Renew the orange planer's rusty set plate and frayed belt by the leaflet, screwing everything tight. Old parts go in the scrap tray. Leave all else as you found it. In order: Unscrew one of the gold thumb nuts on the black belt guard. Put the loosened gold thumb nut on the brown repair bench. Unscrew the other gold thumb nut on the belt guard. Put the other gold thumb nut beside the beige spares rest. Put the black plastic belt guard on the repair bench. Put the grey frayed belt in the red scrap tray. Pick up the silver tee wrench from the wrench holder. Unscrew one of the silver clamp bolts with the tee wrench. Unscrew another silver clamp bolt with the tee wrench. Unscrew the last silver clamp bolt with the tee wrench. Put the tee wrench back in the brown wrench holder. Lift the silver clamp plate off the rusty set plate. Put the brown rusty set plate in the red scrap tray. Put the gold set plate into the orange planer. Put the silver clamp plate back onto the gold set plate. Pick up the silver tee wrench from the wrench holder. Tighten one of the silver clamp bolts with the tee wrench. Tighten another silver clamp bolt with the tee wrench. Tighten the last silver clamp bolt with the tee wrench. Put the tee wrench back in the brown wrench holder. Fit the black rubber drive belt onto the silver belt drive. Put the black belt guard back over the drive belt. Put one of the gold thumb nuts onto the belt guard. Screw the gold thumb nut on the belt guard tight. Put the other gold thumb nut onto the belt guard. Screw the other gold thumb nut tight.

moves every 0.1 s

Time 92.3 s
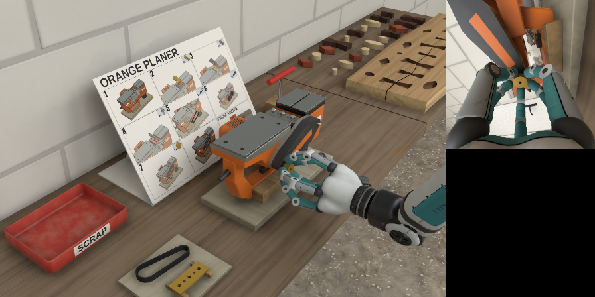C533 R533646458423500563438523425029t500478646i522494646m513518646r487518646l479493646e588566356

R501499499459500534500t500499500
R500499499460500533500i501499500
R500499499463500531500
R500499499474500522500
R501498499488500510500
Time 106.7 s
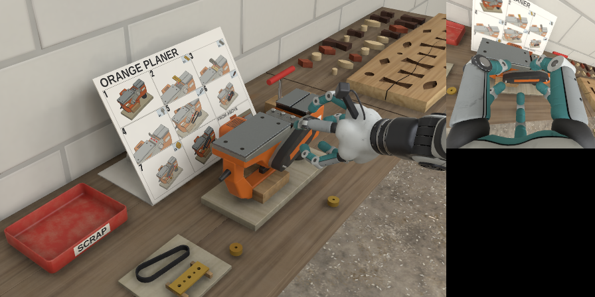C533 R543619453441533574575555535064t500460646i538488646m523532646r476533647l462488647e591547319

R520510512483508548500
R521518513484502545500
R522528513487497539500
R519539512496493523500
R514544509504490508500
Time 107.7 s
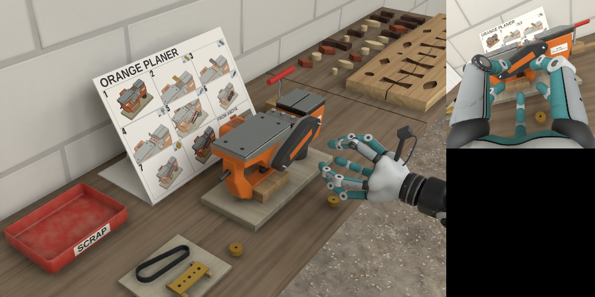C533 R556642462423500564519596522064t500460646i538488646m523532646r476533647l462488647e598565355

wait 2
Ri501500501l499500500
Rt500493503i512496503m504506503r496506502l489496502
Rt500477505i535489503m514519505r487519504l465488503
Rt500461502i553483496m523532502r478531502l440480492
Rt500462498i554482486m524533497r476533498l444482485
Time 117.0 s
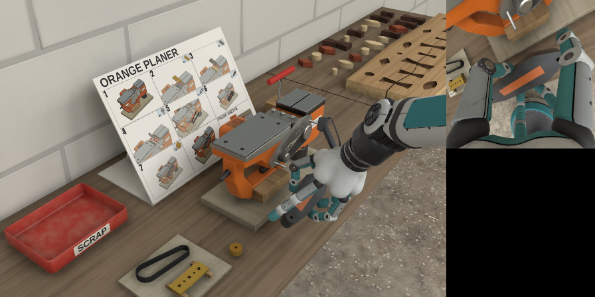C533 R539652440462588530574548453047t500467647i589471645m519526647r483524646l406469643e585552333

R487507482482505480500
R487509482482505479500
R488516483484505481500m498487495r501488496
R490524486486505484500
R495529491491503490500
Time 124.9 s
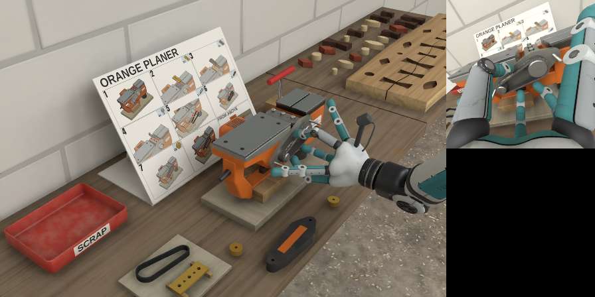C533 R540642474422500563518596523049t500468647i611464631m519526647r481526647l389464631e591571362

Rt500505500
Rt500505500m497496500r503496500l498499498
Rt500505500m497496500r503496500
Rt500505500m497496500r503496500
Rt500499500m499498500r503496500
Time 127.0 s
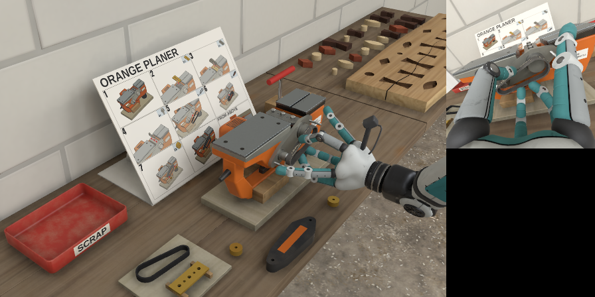C533 R543642472422500563518596523031t500475647i595469643m514520646r488518646l401468641e593570361

R515498488
R521498482l501501501
R526499477l503501501
R523498480
R516499487m493484492l501500500
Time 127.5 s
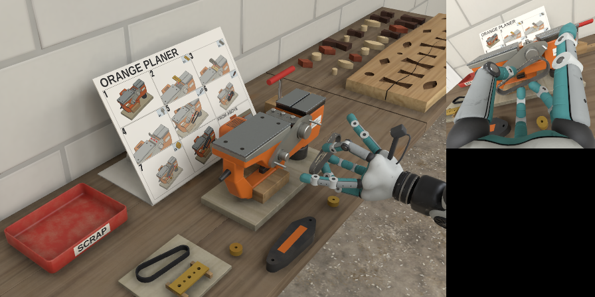C533 R553642463422500563518596523031t500475647i595469643m514520646r488518646l409471644e597566356

R507499493500500500500r505486493l502501501
R503499497
hold
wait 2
R500497499m494483492r505485492
R500493499e500495500
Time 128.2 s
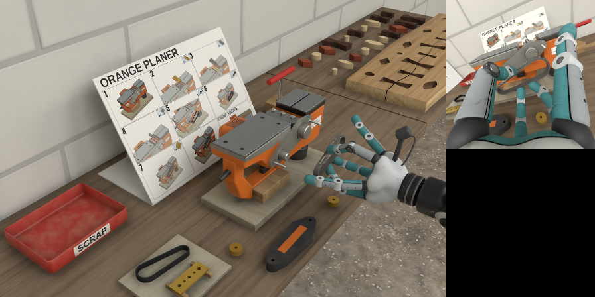C533 R555642462422500563518596523031t500475647i595469643m514520646r488518646l411471645e598565355

R500489499e500490501
R500485499e500486501
R500482499e500483501
R500478499r504485493e500480500
R500475499e500478499
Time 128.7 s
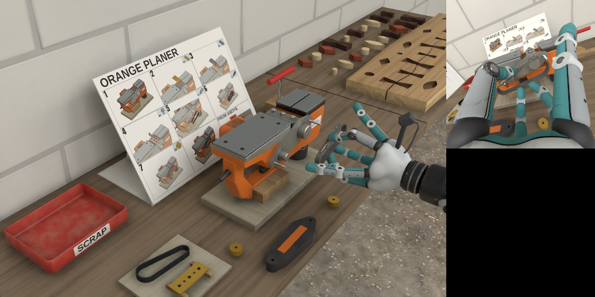C533 R555634462422500563518596523031t500475647i595469643m514520646r488518646l411471645e598557355

R500473499e500477498
R500474499e500477498
R500476499e500478499
R500478499e500479500
R500478499e500479500
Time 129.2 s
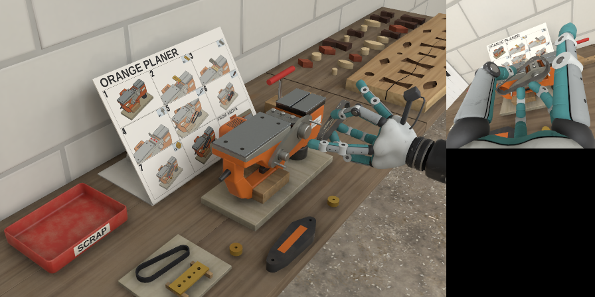C533 R555621462422500563518596523031t500475647i595469643m514520646r488518646l411471645e598545354

R501479498m495482491e500480501
R501478498e500479500
R500477499e500479500
R500478499e500479500
R500479499e500480501
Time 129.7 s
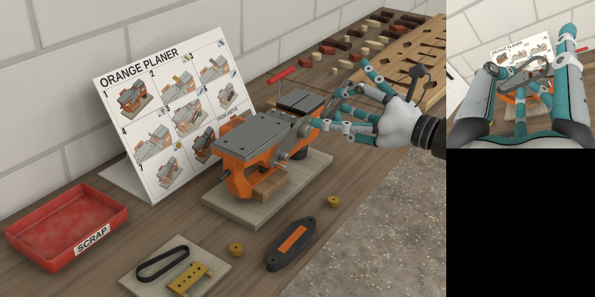C533 R555609462422500563518596523031t500475647i595469643m514520646r488518646l411471645e598534354

R500478499r503485493e500479500
R500478499e500479500
R500479499e500480501
R501478499e500479500
R501477499e500479500
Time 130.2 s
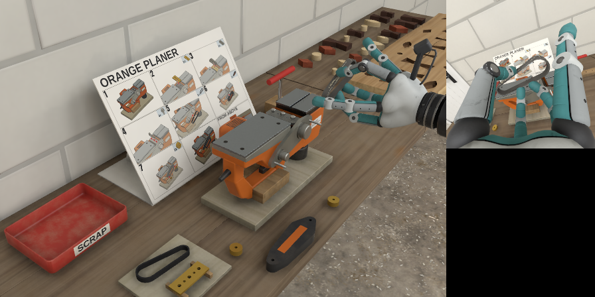C533 R555600462422500563518596523031t500475647i595469643m514520646r488518646l411471645e598523354

R500478498e500479500
R500478498e500479500
R500477499e500479500
R500478499e500480501
R500479499e500480501
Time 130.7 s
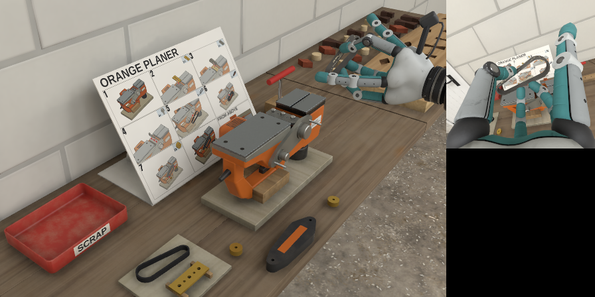C533 R555587462422500563518596523031t500475647i595469643m514520646r488518646l411471645e598511354

R500479498e500480501
R501477498e500479500
R501478499e500479500
R500478499m496482491r502484493e500480501
R500478499e500479500
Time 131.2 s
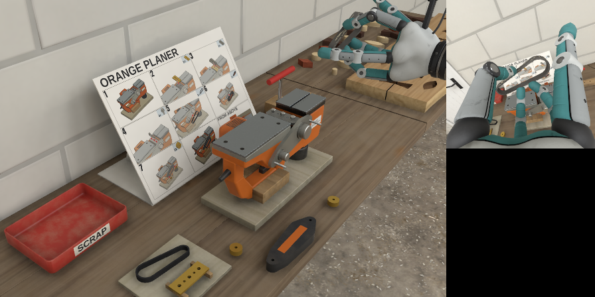C533 R555577462422500563518596523031t500475647i595469643m514519646r488518646l411471645e598500354

R500478498e500479500
R500479498e500479501
R500479499e500479502
R500481499e500480503
R500485499e500484503
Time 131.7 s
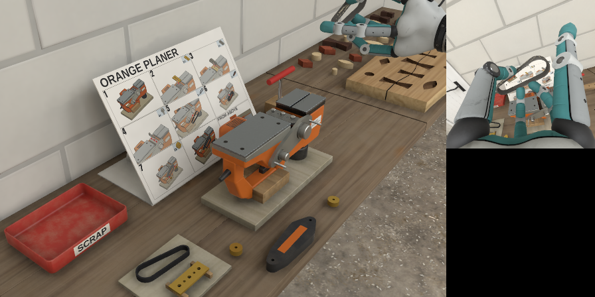C533 R555565462422500563518596523031t500474647i595469643m514519646r487517646l411471645e598489355

R501490499e500490501
R501493498e500495500
R500496498
hold
hold
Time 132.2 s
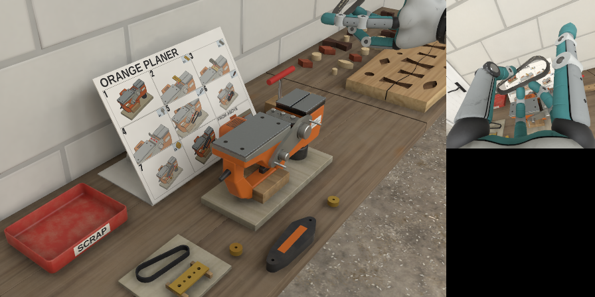C533 R555563462422500563518596523031t500474647i595469643m514519646r487517646l411471645e598486355

hold
B501499500
B505494500
B511486500
Rm497482492r502485494 B518478500
B524471500
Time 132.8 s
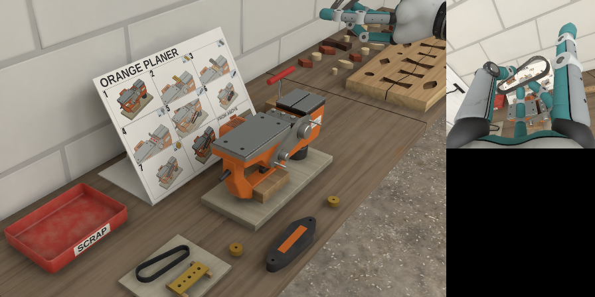C533 R555562468422500563518596523031t500474647i595469643m514519646r487517646l411471645e598486362

B530464500
B535458500
B539454500
B541450500
B543448500
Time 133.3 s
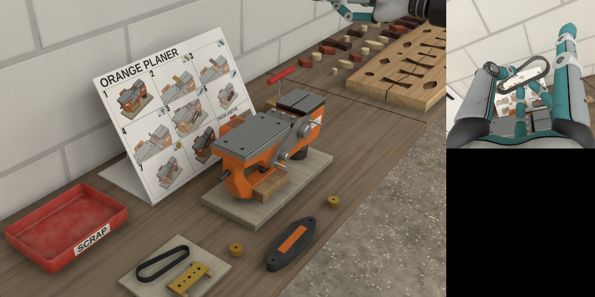C533 R555562498422500563518596523031t500474647i595469643m514519646r487517646l411471645e598486392

B544447500
B544448500
B542449500
B539452500
B536456500
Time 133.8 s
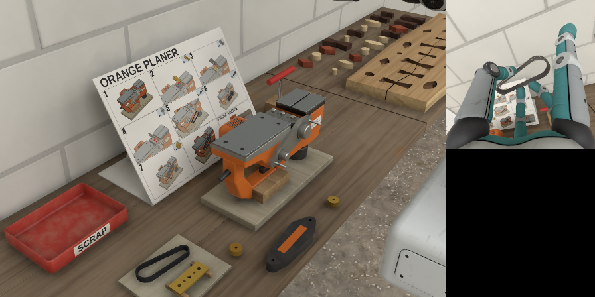C533 R554563531422500563518596523031t500474647i595469643m514519646r487517646l411471645e598486427

B532462500
B527468500
R500498497 B521475500
B515482500
B508491500
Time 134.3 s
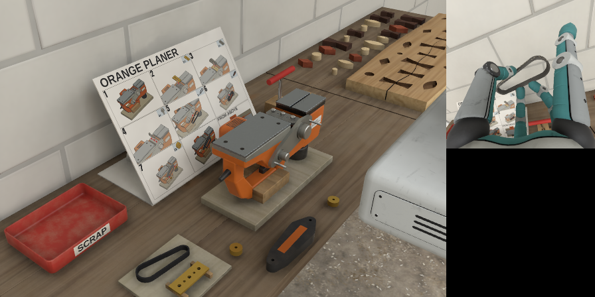C533 R554563555422500563518596523031t500474647i595469643m514519646r487517646l411471645e597486448

hold
hold
hold
hold
hold
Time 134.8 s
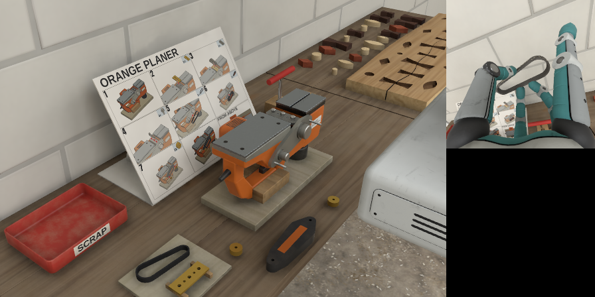C533 R554562555422500563518596523031t500474647i595469643m514519646r487517646l411471645e597486449

hold
hold
hold
Rt500521488m498482492r501485493
R498499497500499499500
R493500493501497497500
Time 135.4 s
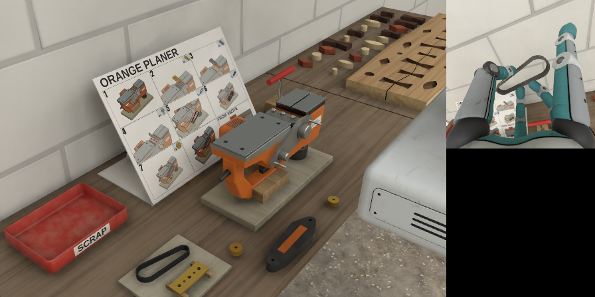C533 R554563555422500563519596523031t500474647i595469643m515519646r488517646l411471645e597486449

R485501486503493495500
R474503476505488492500
R465504469506484489500
R461505466507481488500
R460506465508480488500
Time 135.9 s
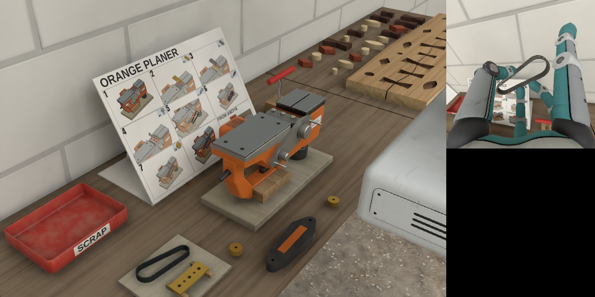C533 R537566540409510541527588539031t500474647i595469643m515519646r488517646l411471645e594484446

R459506465509479489500
R459505465509479489500
R460506464509479490500
R461507463510478490500
R462509463511478490500
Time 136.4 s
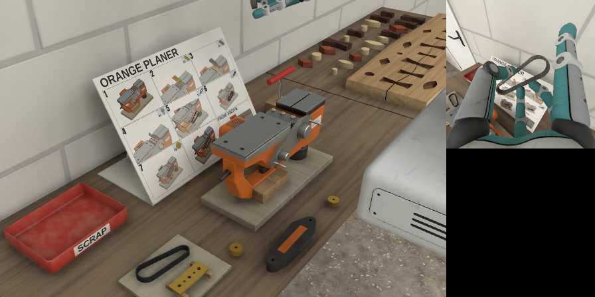C533 R515570520403525507523574564031t500474647i595469643m515519646r488517646l411471645e586483445

R463510463511478490500m497483492r500486494
R464512462512478491500
R465513461513478491500
R467515461513477491500
R468515460513476491500
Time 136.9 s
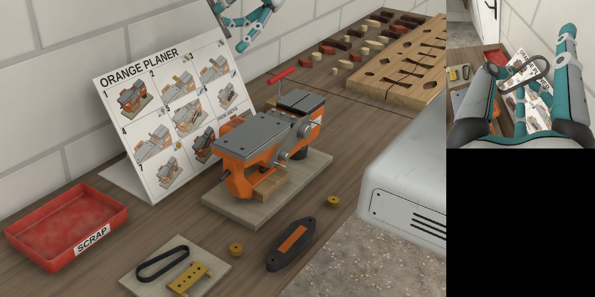C533 R496578499413543476503553584031t500474647i595469643m515519646r488517646l411471645e576483443

R468517460513476492500
R467517460514475493500
R468518460515474493500
R468518461516474493500
R468519461517473494500
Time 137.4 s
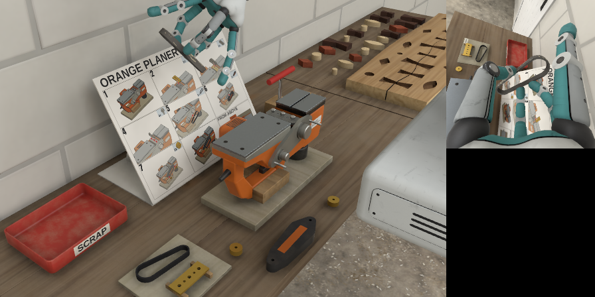C533 R481588480434561456471533590031t500474647i595469643m515519646r488517646l411471645e563485440

R468520460518471494500
R468522461519469494500
R467522463520468494500
R464521465521467495500
R461521467521466496500
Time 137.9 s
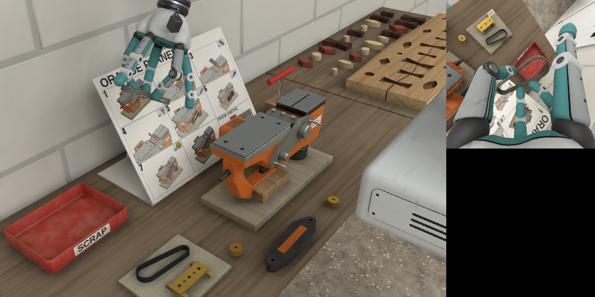C533 R461602458473585455421507561031t500474647i595469643m515519646r488517646l411471645e546490433

R459520470521467497500
R456519474521467498500
R454517478521467498500
R453518481521468498500t501522488r499486494
R455523485519471497500
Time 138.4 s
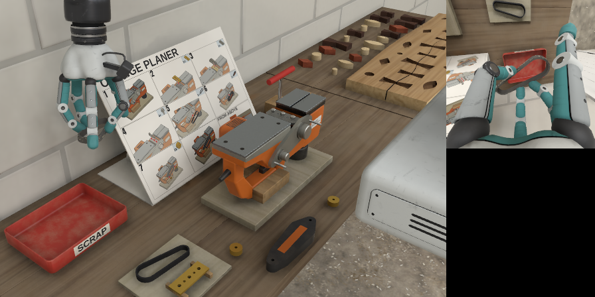C533 R437613446497598483400498505031t500474647i595469643m515519646r487517646l411471645e526504423

R460531490516474496500
R471541498512480497500
R482548505508487498500
R494551511504494499500
R501552513502498500500
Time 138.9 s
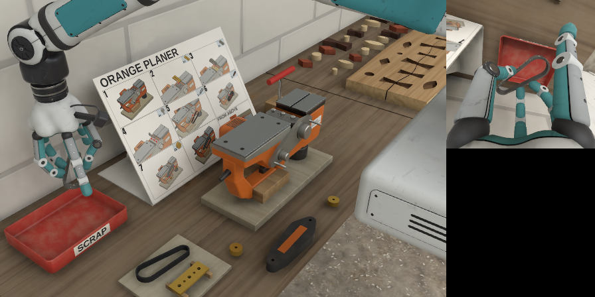C533 R425637447506600499403505478031t500474647i595469643m515519646r487517646l411471645e511530419

R504550513
R503547510
R503541507
R503537504
R502533502
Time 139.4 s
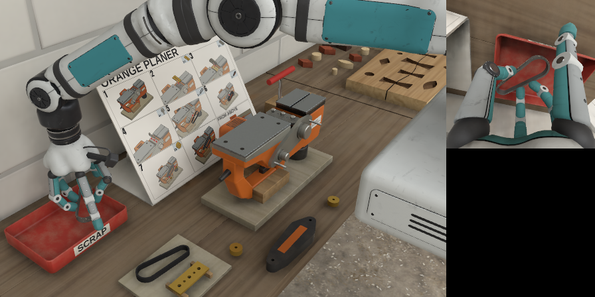C533 R426661451506600500403505478031t500474647i595469643m515519646r487517646l411471645e509549422

R502529500
R501521500
R501512500
R502504500
hold
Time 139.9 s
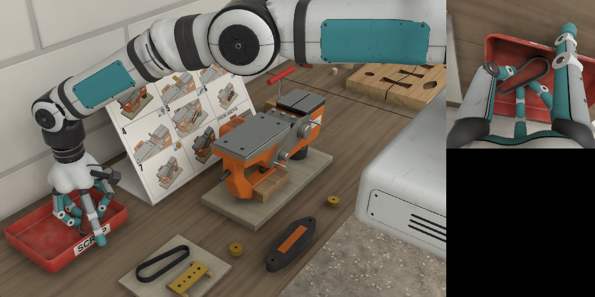C533 R426669451505600500403505478031t500474647i595469643m515519646r487517646l411471645e509560422

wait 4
R502499501
hold
hold
R502498500
hold
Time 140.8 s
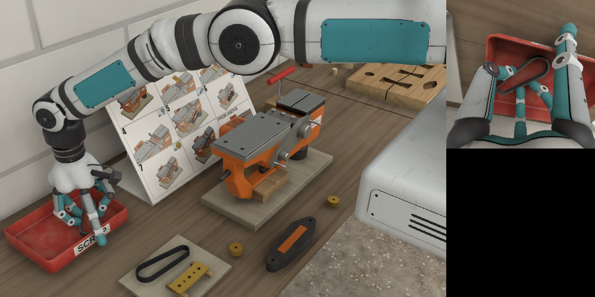C533 R426669451505600500403505478031t500474647i595469643m515519646r487517646l411471645e509560422

Rt501515493i503499498m496490495r501493497
Rt500504498i501500500m499497499r500498499
Rt500499500m501500500r499500500
Rm501500500
Rt500500499m501500500r499500500
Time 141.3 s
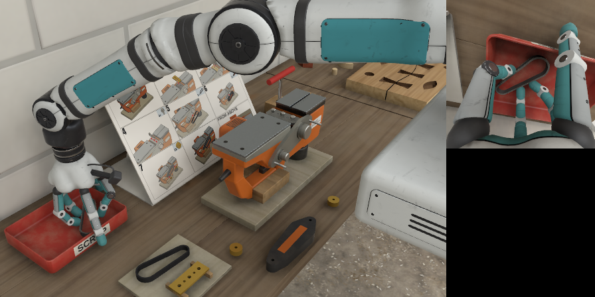C533 R426669451505600500403505478035t500472647i595469643m514520646r487518646l411471645e509559422

Rt500500499i499500500m502500500r499501500
Rt500497500i503499498m503503500r496504500l496499498
Rt500493500i509497494m506507500r493509500l488496493
Rt500492500i512496492m506509500r493510500l483494489
Rt500495499m504506500l484494489
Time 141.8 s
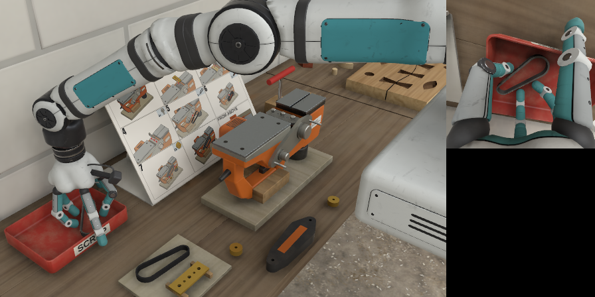C533 R426669451505600500403505478050t500465647i602467638m520526646r481525646l401468640e509559422

Rt500499500i505498496l488496491
Ri504499497l493498494
Ri504499497l496499496
Ri504499496
R502496500i504499496
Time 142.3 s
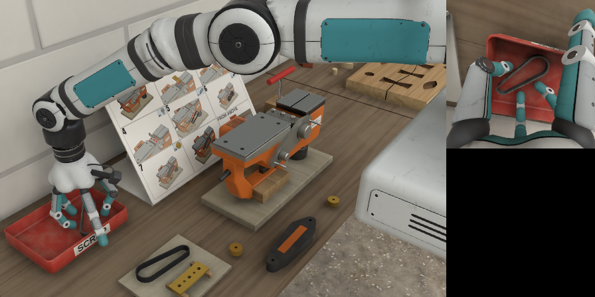C533 R426669451505600500403505478056t500464647i608465634m521529646r479529646l388464630e509559422

R502490500i505499496
R502480500
R502466500i502499498
R502460500
R502466500
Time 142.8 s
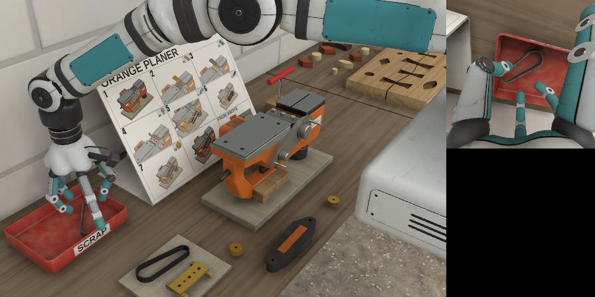C533 R426659451505600500403505478056t500464647i612464629m521529646r479529646l388464629e509547422

R502479499
R501490500
hold
R502499500
hold
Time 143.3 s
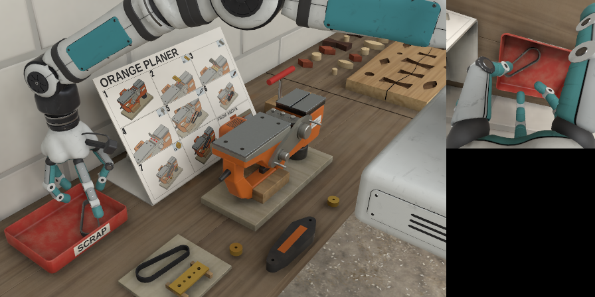C533 R426652451505600500403505478056t500464647i613463629m521529646r479529646l388464629e509543422

hold
Rt500499500m500501501r500501501
Rt500489503i495502504m506509503r494508503l505501504
Rt500471505i486505511m517524505r483523505l514504511
Rt500459502i478507515m526536502r474535502l522507515
Rt500462497i478507513m525534497r475535497l522507513
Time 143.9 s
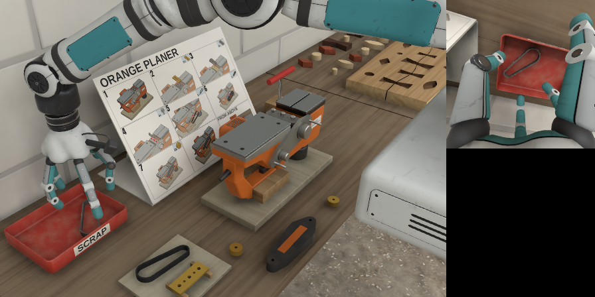C533 R426652451505600500403505478109t500437652i601467638m537551652r464550652l399467639e509543422

Rt500473495m516522495
hold
Rm503504498
Rr499501499
hold
